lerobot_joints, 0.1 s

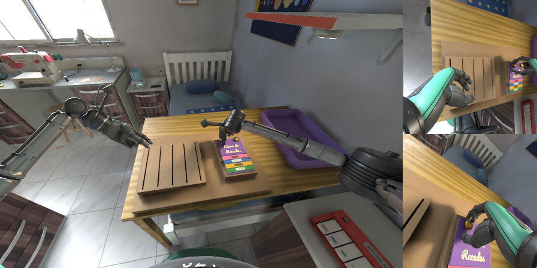R joints 62 38 -74 96 33 -73 66, 556 -120 86, -1 -1 -100, 100 -10 -1, 37, tips 15 21 125, 23 74 125, 6 73 125, -10 42 60, -22 40 55. L joints 31 50 -20 99 88 -87 67, 451 193 188, -38 -81 -45, -67 -9 73, 21, tips 11 -37 124, 21 -80 125, 4 -67 125, -10 -40 66, -22 -39 59. Torso joints 335. Base. Head -2 41. Camera 103 -2 557, 73 -2 -69, -3 -100 0
{"right_j1.pos": 62.1, "right_j2.pos": 37.6, "right_j3.pos": -73.7, "right_j4.pos": 95.7, "right_j5.pos": 33.1, "right_j6.pos": -72.5, "right_j7.pos": 65.8, "right_grip.pos": 39, "right_thumb_x.pos": 14.7, "right_thumb_y.pos": 21.3, "right_thumb_z.pos": 124.6, "right_index_x.pos": 23.5, "right_index_y.pos": 73.7, "right_index_z.pos": 125.3, "right_middle_x.pos": 6.2, "right_middle_y.pos": 73.3, "right_middle_z.pos": 124.9, "right_ring_x.pos": -10.0, "right_ring_y.pos": 41.6, "right_ring_z.pos": 60.0, "right_little_x.pos": -21.9, "right_little_y.pos": 39.8, "right_little_z.pos": 55.0, "left_j1.pos": 30.9, "left_j2.pos": 50.3, "left_j3.pos": -19.8, "left_j4.pos": 99.4, "left_j5.pos": 87.9, "left_j6.pos": -87.4, "left_j7.pos": 66.8, "left_grip.pos": 22, "left_thumb_x.pos": 11.2, "left_thumb_y.pos": -37.1, "left_thumb_z.pos": 124.5, "left_index_x.pos": 21.0, "left_index_y.pos": -80.2, "left_index_z.pos": 125.4, "left_middle_x.pos": 3.8, "left_middle_y.pos": -66.5, "left_middle_z.pos": 125.4, "left_ring_x.pos": -9.8, "left_ring_y.pos": -39.9, "left_ring_z.pos": 65.9, "left_little_x.pos": -21.5, "left_little_y.pos": -38.6, "left_little_z.pos": 59.3, "t1.pos": 334.8, "forward.pos": 0.0, "left.pos": 0.0, "turn_left.pos": 0.0, "pan.pos": -1.7, "tilt.pos": 40.8}

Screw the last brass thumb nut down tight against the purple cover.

{"right_j1.pos": 63.8, "right_j2.pos": 43.4, "right_j3.pos": -74.8, "right_j4.pos": 94.4, "right_j5.pos": 49.0, "right_j6.pos": -55.2, "right_j7.pos": 35.6, "right_grip.pos": 36, "right_thumb_x.pos": 14.9, "right_thumb_y.pos": 21.4, "right_thumb_z.pos": 124.6, "right_index_x.pos": 23.8, "right_index_y.pos": 72.0, "right_index_z.pos": 125.5, "right_middle_x.pos": 6.3, "right_middle_y.pos": 72.1, "right_middle_z.pos": 125.2, "right_ring_x.pos": -10.0, "right_ring_y.pos": 40.6, "right_ring_z.pos": 64.4, "right_little_x.pos": -20.9, "right_little_y.pos": 38.6, "right_little_z.pos": 57.7, "left_j1.pos": 30.9, "left_j2.pos": 50.3, "left_j3.pos": -19.8, "left_j4.pos": 99.3, "left_j5.pos": 87.8, "left_j6.pos": -87.4, "left_j7.pos": 66.7, "left_grip.pos": 22, "left_thumb_x.pos": 11.1, "left_thumb_y.pos": -37.1, "left_thumb_z.pos": 124.5, "left_index_x.pos": 20.3, "left_index_y.pos": -79.8, "left_index_z.pos": 125.4, "left_middle_x.pos": 3.8, "left_middle_y.pos": -66.5, "left_middle_z.pos": 125.5, "left_ring_x.pos": -9.8, "left_ring_y.pos": -40.0, "left_ring_z.pos": 65.9, "left_little_x.pos": -21.1, "left_little_y.pos": -38.6, "left_little_z.pos": 60.0, "t1.pos": 334.9, "forward.pos": 0.0, "left.pos": 0.0, "turn_left.pos": 0.0, "pan.pos": -1.7, "tilt.pos": 40.8}
